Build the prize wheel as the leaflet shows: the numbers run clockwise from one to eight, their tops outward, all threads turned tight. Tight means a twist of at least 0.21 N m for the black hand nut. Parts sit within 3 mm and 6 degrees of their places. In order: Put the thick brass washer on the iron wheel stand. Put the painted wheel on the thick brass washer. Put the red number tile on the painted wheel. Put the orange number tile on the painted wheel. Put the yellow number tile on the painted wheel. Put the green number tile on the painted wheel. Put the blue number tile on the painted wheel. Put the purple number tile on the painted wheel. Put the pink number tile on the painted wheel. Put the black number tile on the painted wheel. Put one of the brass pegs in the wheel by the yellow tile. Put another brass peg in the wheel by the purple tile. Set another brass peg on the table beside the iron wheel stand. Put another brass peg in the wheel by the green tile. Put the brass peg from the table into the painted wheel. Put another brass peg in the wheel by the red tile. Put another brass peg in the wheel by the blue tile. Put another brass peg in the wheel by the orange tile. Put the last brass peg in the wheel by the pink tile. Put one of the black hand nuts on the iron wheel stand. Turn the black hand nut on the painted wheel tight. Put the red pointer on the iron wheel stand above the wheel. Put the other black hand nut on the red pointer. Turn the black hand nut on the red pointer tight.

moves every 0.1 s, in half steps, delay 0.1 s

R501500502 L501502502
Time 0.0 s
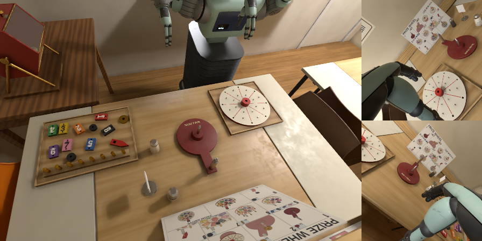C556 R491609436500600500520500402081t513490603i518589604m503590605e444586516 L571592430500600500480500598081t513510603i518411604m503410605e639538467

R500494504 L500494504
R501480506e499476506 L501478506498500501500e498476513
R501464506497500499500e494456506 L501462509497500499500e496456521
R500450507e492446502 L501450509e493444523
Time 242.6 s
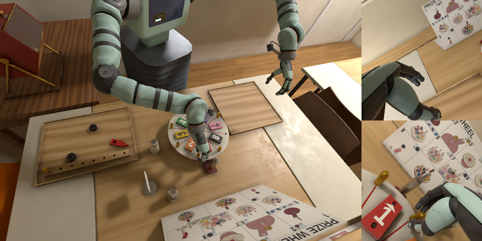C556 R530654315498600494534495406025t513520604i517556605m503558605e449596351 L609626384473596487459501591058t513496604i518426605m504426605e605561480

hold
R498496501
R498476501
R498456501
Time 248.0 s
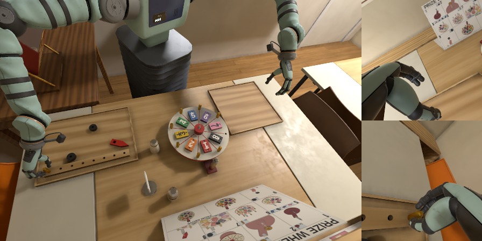C556 R386662299500600500465500406018t513524604i517554605m503554605e385565370 L609626384473596487459501591058t513496604i518426605m504426605e605561480

Ri500496500m500495500
Rt500503500i500496500m500495500
Rt500503500i500496500m500495500
Rt500503500i500496500m500495500
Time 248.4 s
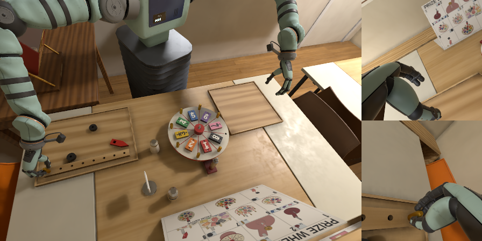C556 R386662299500600500465500406010t513527604i517550605m503548605e385565370 L609626384473596487459501591058t513496604i518426605m504426605e605561480

Rt500499500i500496500m500499499
Rt500502499i500499499m501499499
Rt500507498i500497499m501498499
Rt501511497i500497498m501497499
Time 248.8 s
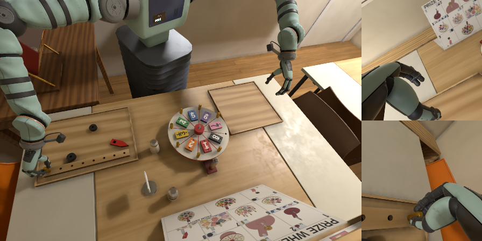C556 R386662299500600500465500406008t513527604i518548605m503547605e385565370 L609626384473596487459501591058t513496604i518426605m504426605e605561480

Rt500508498i500497499m500497499
hold
Ri500496499
hold
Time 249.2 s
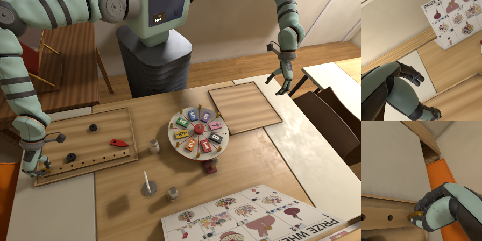C556 R386662299500600500465500406006t513529604i518548605m503547606e385565370 L609626384473596487459501591058t513496604i518426605m504426605e605561480

hold
R499486503
R501472502
R502460503
R505452504
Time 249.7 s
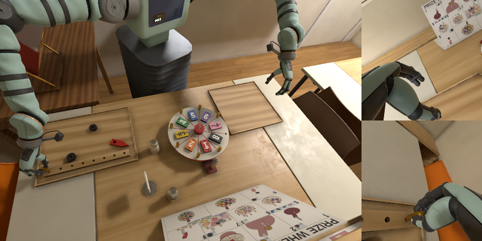C556 R387658299500600500465500406006t513529604i518548605m503547606e385562371 L609626384473596487459501591058t513496604i518426605m504426605e605561480

R516444507500496500500
R530442510500492500500
R553450517500488500500
R575460522500484500500t501508498i499496498m500496498
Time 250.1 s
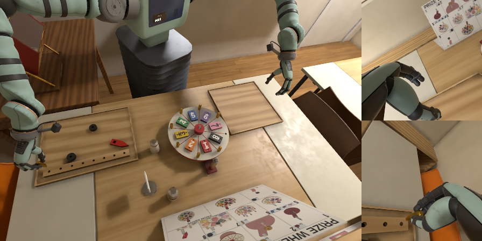C556 R392646300499600500469499405006t513529604i518548605m503547606e385553374 L609626384473596487459501591058t513496604i518426605m504426605e605561480

R596476526502480499500t501509497i499495498m500495498
R608492527502476499500t501510497
R612500530499474498500
R613500531499474498500
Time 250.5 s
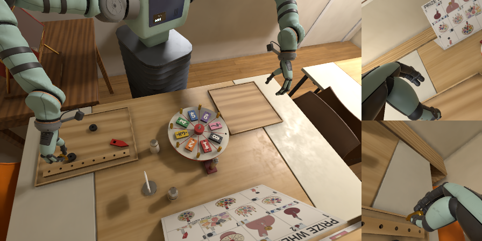C556 R413641305499600500484500401005t514529604i518548605m503546605e386549375 L609626384473596487459501591058t513496604i518426605m504426605e605561480

R614498533502474499500i499494498
R616498532502474499500
R615500530499474498500
R614500529499474498500e520540467
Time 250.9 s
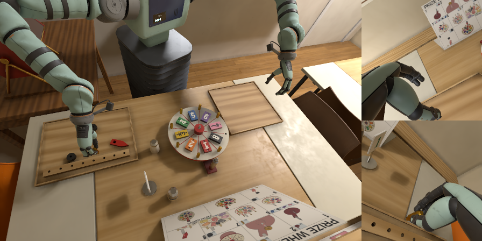C556 R438641312499600500504500400005t514529604i517548605m503546605e387554372 L609626384473596487459501591058t513496604i518426605m504426605e605561480

R613500531501474497500
R613498531499474498500
R613500531500476500500
R612498530500476500500
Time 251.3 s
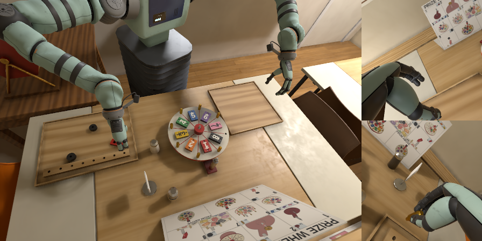C556 R463640318500600499523499403005t514529604i517548605m503546605e392564364 L609626384473596487459501591058t513496604i518426605m504426605e605561480

R613500531499474498500
R613500531499474498500
R613498531499474498500
R613498531501474497500t499509497i500494498m501496498
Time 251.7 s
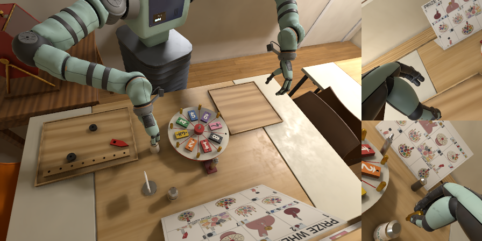C556 R488640325500600499541499409005t514529604i517548605m503546605e405576355 L609626384473596487459501591058t513496604i518426605m504426605e605561480

R612498530499474498500t499508498i500495498
R612498530499474498500t499509497i500494498e590530478
R613500531499476498500e593524483
R613500531499476498500
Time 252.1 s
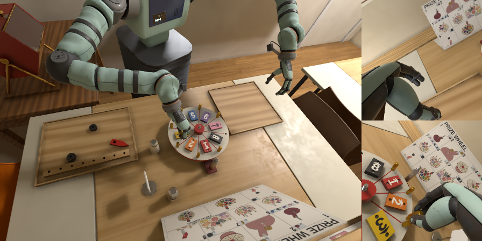C556 R514640331500600499558499419006t513529604i517548605m503546606e423585349 L609626384473596487459501591058t513496604i518426605m504426605e605561480

R612498530499474498500
R612498530499474498500
R610500531499476498500
R608504530499476498500
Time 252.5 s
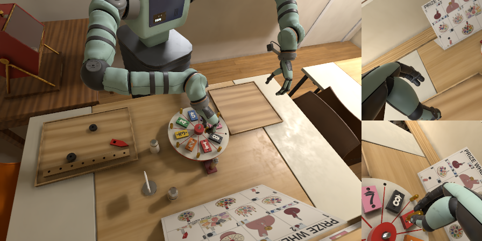C556 R539639338500600499573499431005t513529604i518548605m503546606e444590349 L609626384473596487459501591058t513496604i518426605m504426605e605561480

R597516525499478498500
R581532521499482498500
R553546514498488497500
R528550507498492497500
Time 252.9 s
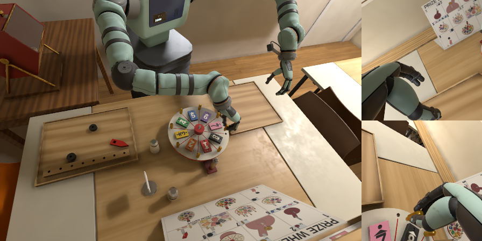C556 R559644343500600499582499443005t513529604i518548605m503546606e464593353 L609626384473596487459501591058t513496604i518426605m504426605e605561480

R508532502
R498512501
Rt499507498i500496498
R497502499t499505498i500497499m500496498
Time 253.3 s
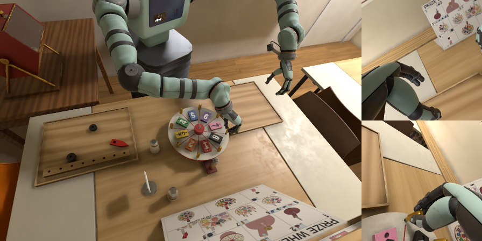C556 R561649344501600498584498445005t513529604i518548605m503546606e467597356 L609626384473596487459501591058t513496604i518426605m504426605e605561480

hold
R497504499t499506498
R496506500497500499500
R496506500
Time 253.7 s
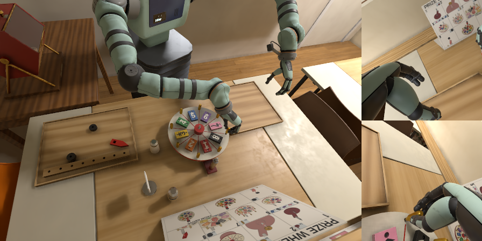C556 R561650343502600498583498445006t513529604i518548605m503546605e467597356 L609626384473596487459501591058t513496604i518426605m504426605e605561480

hold
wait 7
R498502501
R498506501
R499510503
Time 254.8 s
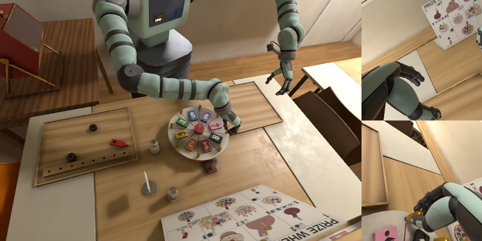C556 R561650343502600497583497445006t513529604i518548605m503546605e467598356 L609626384473596487459501591058t513496604i518426605m504426605e605561480

R499516503
R498520501
R497514499
hold
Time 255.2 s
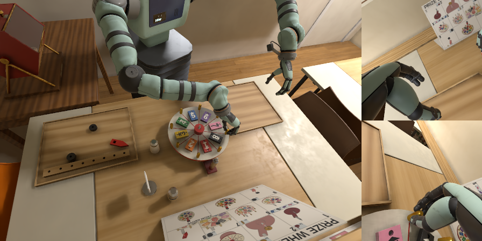C556 R561654343502600497584497445006t513529604i518548605m503546605e467599357 L609626384473596487459501591058t513496604i518426605m504426605e605561480

Rt499507498i499496498
Rt499508498i499495498
R498502501t499509497
R498500504500498500500m501496498
R498498504500496500500t500509497
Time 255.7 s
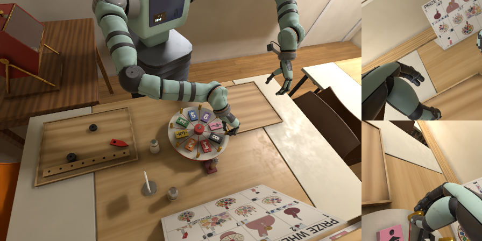C556 R561654343502600497584497445005t513529604i517548605m503546605e467600357 L609626384473596487459501591058t513496604i518426605m504426605e605561480

R497498502t500507498
Rt499505499i500497499
Rm500496498
Rt499506498
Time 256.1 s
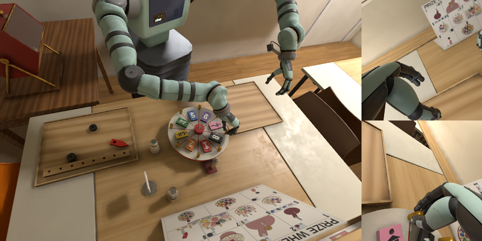C556 R561653344502600497584497447006t513528604i517548605m504546605e466599356 L609626384473596487459501591058t513496604i518426605m504426605e605561480

Rt500505499m500498499
Rt500502500i500499500m500499500
Rt500499500i500501500m500501500
Rt500499500i500501500m500501500
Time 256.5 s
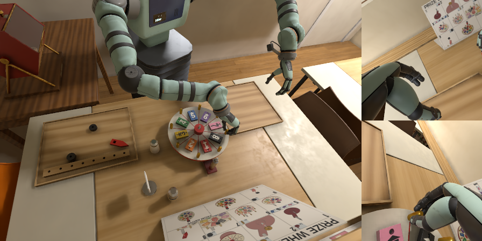C556 R561653344502600497584497446007t513528605i518548605m503547606e466599356 L609626384473596487459501591058t513496604i518426605m504426605e605561480

Rt500498500i500502500m500502500
Rt500497500i500503500m501503500
Rt500494500i500506500m501508500
Rt500489500i500512500m500512499
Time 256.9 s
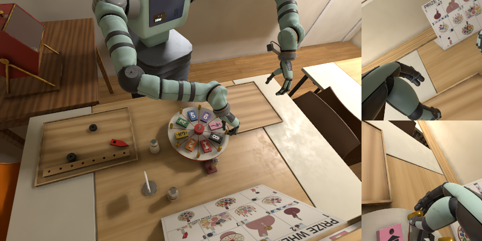C556 R561653344502600497584497446012t513525605i518551605m504549606e466599356 L609626384473596487459501591058t513496604i518426605m504426605e605561480

Rt500486500i500515501m500516500
Rt500490500i500512500
hold
Rm500503500
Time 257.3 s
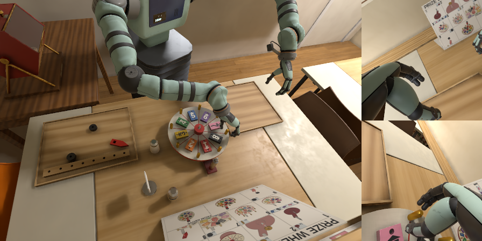C556 R561653344502600497584497447040t513513605i518566605m504565605e466599356 L609626384473596487459501591058t513496604i518426605m504426605e605561480

Ri500501500
hold
R498498501
R499478503e500482493
R498458501
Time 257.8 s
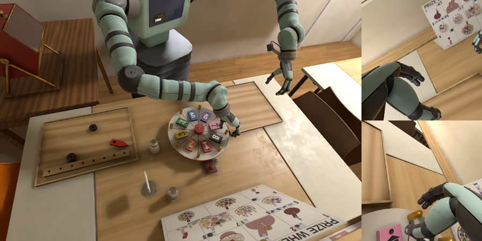C556 R561653344502600497584497446043t513511605i518567605m504567605e466599356 L609626384473596487459501591058t513496604i518426605m504426605e605561480

R490446499500504500500
R476440496500510500500
R446454493502520499500
R419470487502532499500
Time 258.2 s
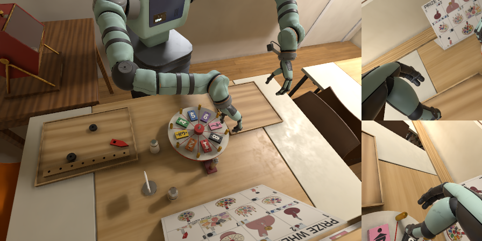C556 R557641343502600497581497442043t513511605i518567605m504567605e464593353 L609626384473596487459501591058t513496604i518426605m504426605e605561480

R397492481502540499500
R386508479503544501500
R381516479501548502500e419490491
R381518479501548502500
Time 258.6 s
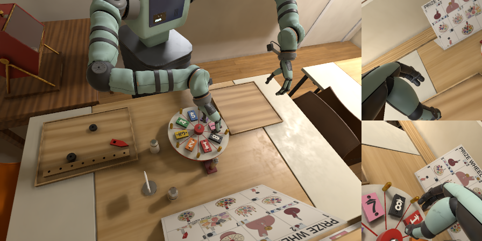C556 R535639339502600498560497420043t513511605i518567605m504567605e447591349 L609626384473596487459501591058t513496604i518426605m504426605e605561480

R381518479503548501500
R380518477503548501500
R380518477501548502500
R381518479501548502500
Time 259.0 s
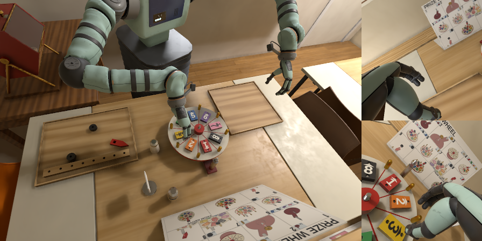C556 R509643334502600498528497404043t513511605i518567605m504567605e430589349 L609626384473596487459501591058t513496604i518426605m504426605e605561480

R381518479501548502500
R380520480501548502500e434470515
R380520480501548502500
R380518477503548501500
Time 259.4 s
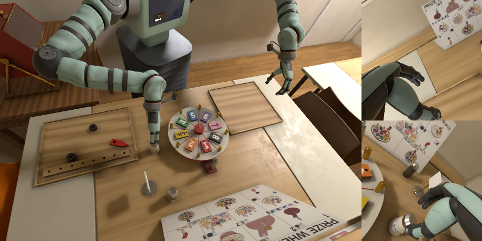C556 R484646329502600498493498400043t513511605i518567605m504567605e414584352 L609626384473596487459501591058t513496604i518426605m504426605e605561480

R380516477503548501500
R380518480501550502500
R381518479501550502500
R380518477501548502500
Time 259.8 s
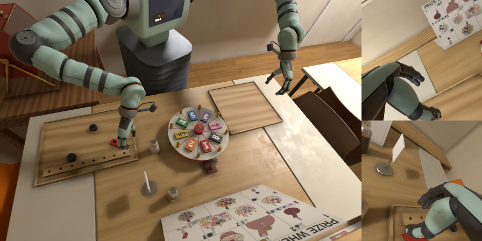C556 R458650324502600499458500409043t513511605i518567605m504567605e401577357 L609626384473596487459501591058t513496604i518426605m504426605e605561480

R381516479501548502500
R381516479501548502500
R381516479501548502500
R381516479501546502500
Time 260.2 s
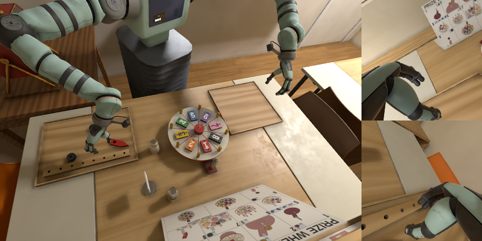C556 R432653319501600500428500430043t513511605i518567605m504567605e393570363 L609626384473596487459501591058t513496604i518426605m504426605e605561480

R384516480501546502500
R390516481499544503500
R409512486499536503500
R435508490500526500500
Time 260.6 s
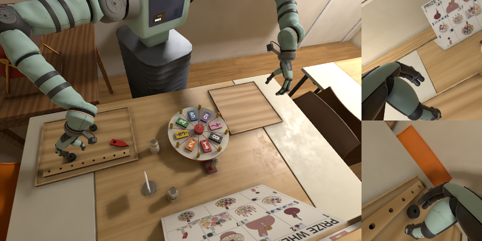C556 R407656315500600500409500458043t513511605i518567605m504567605e389566366 L609626384473596487459501591058t513496604i518426605m504426605e605561480

R465504496500514500500
hold
hold
hold
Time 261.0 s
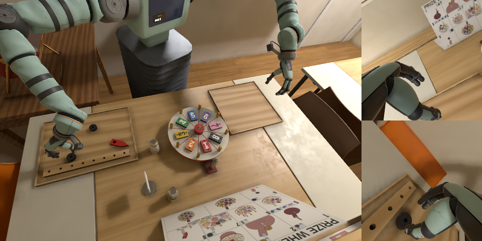C556 R401657314500600500406500467043t513511605i518567605m504567605e389566367 L609626384473596487459501591058t513496604i518426605m504426605e605561480

hold
hold
R501502502
hold
R501500502
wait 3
R496502500 L496502500 B500501500
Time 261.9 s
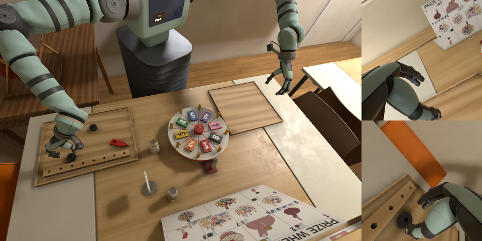C556 R401657314500600500406500466043t513511605i518567605m504567605e389566367 L609626384473596487459501591058t513496604i518426605m504426605e605561480

R489502502 L492502498 B501503501
R485500502 L487500494 B502505502
R481500500498502501500 L483502492 B502506503
R477500500 L479502489500502500500 B503508504
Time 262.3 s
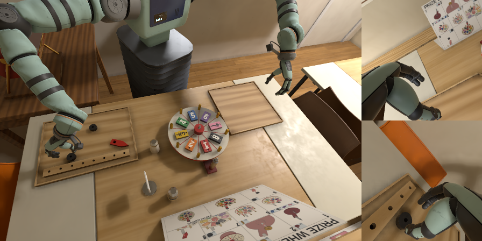C556 R401657314500600500406500466043t513511605i518567605m504567605e390565367 L609626383473596487459501591058t513496604i518426605m504426605e606560480

R469500500500502500500 L473500486 B504510505
R465500500 L472500485498502501500 B504511505
R462500500500502500500 L469502484498502501500 B504512505
R460500499 L463500483500504500500 B505513506
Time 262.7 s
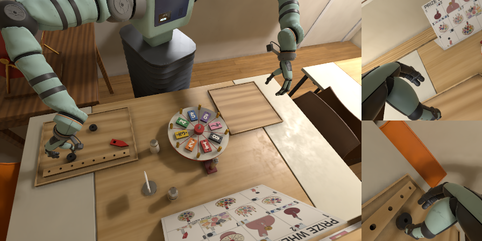C556 R401657313500600500406500466043t513511605i518567605m504567605e394564369 L609626383473595487459501591058t513496604i518426605m504426605e609560480

R457500498500504500500 L462500481 B505514507
R457500498 L463502478500502500500 B505515507
R455500499 L461502479499502498500e490490476 B506515507
R455500499498502501500 L461502482499504498500e489488474 B506515507
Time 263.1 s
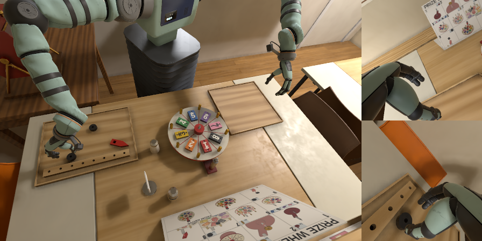C556 R401657313500600500406500466043t513511605i518567605m504567605e401562371 L609626383473596487459500591058t513496604i518426605m504426605e613559479

R455502499498504501500 L461500479 B505515506
R457500498500504500500 L462500481500502500500 B505514506
R458498500 L463500483498502501500 B505513506
R462500500500502500500 L468502482498502501500 B504513506
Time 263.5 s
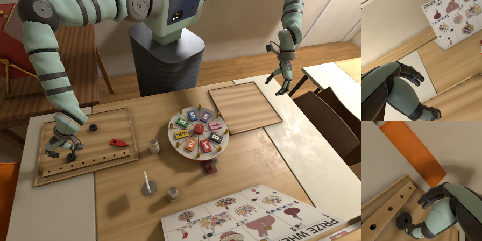C556 R401657313500600500406500467043t513511605i518567605m504567605e409561372 L609626383474596487459501591058t513496604i518426605m504426605e617557478

R467502499 L472502485500502500500 B504512505
R469500500498502501500 L475500490500502500500 B504510504
R474500500 L478500490 B503508504
R478502499500502500500 L482500490 B502506503
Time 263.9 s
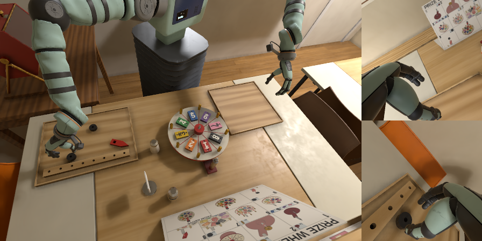C556 R401657314500600500406500467043t513511605i518567605m504567605e415561374 L609626384474596487459501591058t513496604i518426605m504426605e621557478

R485502502 L487500494500502500500 B502505502
R491502501 L492500498
hold
L498502501
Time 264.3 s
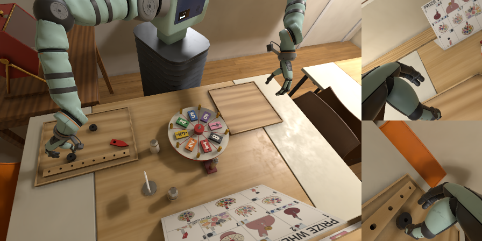C556 R401657313500600500406500467043t513511605i518567605m504567605e418561374 L609626383473596487459501591058t513496604i518426605m504426605e622557478

hold
R499500503
hold
hold
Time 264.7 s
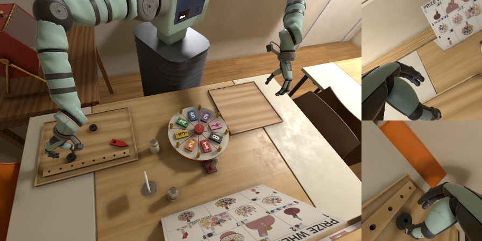C556 R401657313500600500406500467043t513511605i518567605m504567605e418562374 L609626383474596487459501591058t513496604i518426605m504426605e622558478

hold
L499500503
R499498503 L499498503
Re503498501 Le504504502
Re508500502 L499498503e509510504
Re511500503 Le510514505
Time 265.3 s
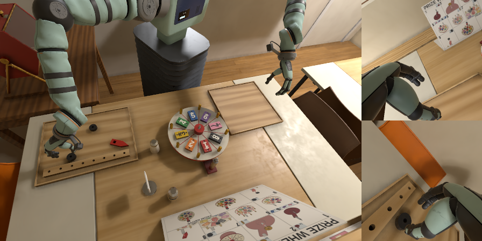C556 R401657314500600500406500467043t513511605i518567605m504567605e418561374 L609626383474596487459501591058t513496604i518426605m504426605e622558478

Re513498502 Le510514505
Re514498503 L499498503e509514504
R499500503e515502502 Le509518504
Re515502502 Le508516502
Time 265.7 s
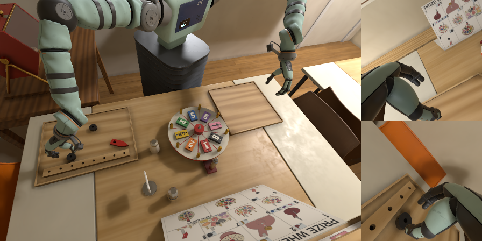C556 R401657313499600500406499467043t513511605i518567605m504567605e421561375 L609626383474596487459501591058t513496604i518426605m504426605e624561479

R498500501 L500500500
R499502503e506502499 Le503508501
hold
hold
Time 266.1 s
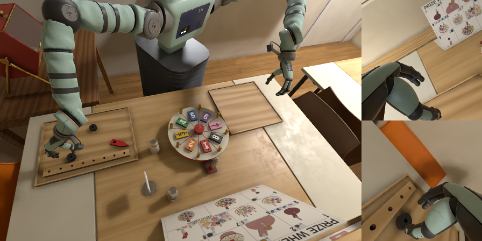C556 R401657313500600500406500467043t513511605i518567605m504567605e423562375 L609626383474596487459501591058t513496604i518426605m504426605e626563480

hold
L499504503
hold
R501512502500496500500
R502534503500488500500
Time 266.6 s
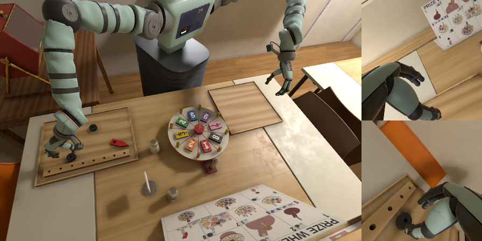C556 R401657313500600500406500467043t513511605i518567605m504567605e423562375 L609626383474596487459501591058t513496604i518426605m504426605e626564480

R502550503500486500500
R501552502499490498500
R499540503
R499518503498498501500
